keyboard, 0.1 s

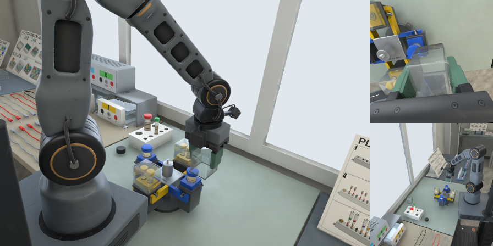R 87 368 584, 7 99 9, 80 0 -60, 51. Base. Camera 591, 4 43 90, 100 -9 0

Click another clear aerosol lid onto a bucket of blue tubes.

> a2 f1 w3 x10
